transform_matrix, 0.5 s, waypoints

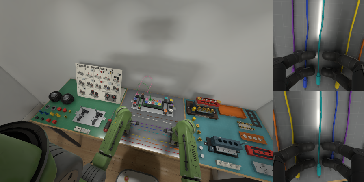R 415 -186 851, 14 0 -99, 99 1 14, 12, tips 18 -14 130, 18 14 131, -18 14 130, -18 -14 130. L 425 153 851, 14 0 -99, -99 -3 -14, 11, tips 18 14 130, 18 -14 131, -18 -14 131, -18 13 130. Base. Camera 107 16 1639, 65 14 -75, 21 -98 0
right matrix: -0.010 0.990 0.137 0.415 1.000 0.010 0.000 -0.186 -0.001 0.137 -0.991 0.851; gripper: 0.012; thumb: 0.018 -0.014 0.130; index: 0.018 0.014 0.131; middle: -0.018 0.014 0.130; ring: -0.018 -0.014 0.130
left matrix: 0.033 -0.989 0.142 0.425 -0.999 -0.032 0.003 0.153 0.001 -0.142 -0.990 0.851; gripper: 0.011; thumb: 0.018 0.014 0.130; index: 0.018 -0.014 0.131; middle: -0.018 -0.014 0.131; ring: -0.018 0.013 0.130
base: 0.000 0.000 0.000

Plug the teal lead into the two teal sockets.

right matrix: -0.010 0.991 0.136 0.415 1.000 0.010 0.000 -0.186 -0.001 0.136 -0.991 0.848; gripper: 0.002; thumb: 0.018 -0.010 0.131; index: 0.018 0.009 0.131; middle: -0.018 0.009 0.131; ring: -0.018 -0.010 0.131
left matrix: 0.032 -0.989 0.141 0.425 -0.999 -0.032 0.003 0.153 0.001 -0.141 -0.990 0.850; gripper: 0.002; thumb: 0.018 0.010 0.131; index: 0.018 -0.009 0.131; middle: -0.018 -0.009 0.131; ring: -0.018 0.009 0.131
